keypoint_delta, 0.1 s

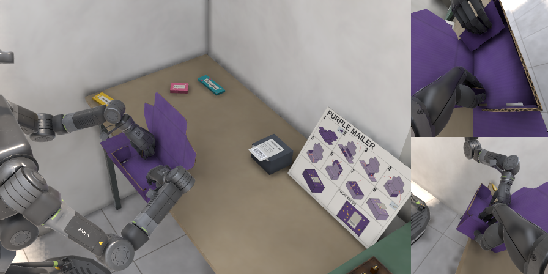R -180 1339 1205, -13 97 19, -58 -23 78, 24, tips 16 37 119, 22 76 126, 4 76 125, -13 75 123, -28 72 109. L -244 1369 1408, 8 98 17, -85 -2 52, 0, tips 15 -37 124, 21 -50 124, 5 -50 124, -12 -48 121, -27 -50 109. Base. Camera 2166, 0 67 74, 100 0 0

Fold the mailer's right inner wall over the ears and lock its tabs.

R506507493481495523501499497t503524489i499475493m500487496r501491498l500501500 L499523500488499503496501499t502482494i500505498m500501500r500500500l500499500 B500500500
